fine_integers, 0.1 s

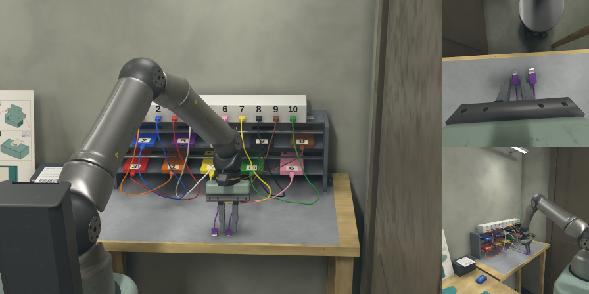R 532 -253 15, -24 -1 -97, -3 100 0, 20. Camera -1126 -412 978, 91 9 -40, 9 -100 -3
53156,-25254,1464,445,-28963,98,1954

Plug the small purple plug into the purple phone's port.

53169,-25265,1482,443,-28973,94,0
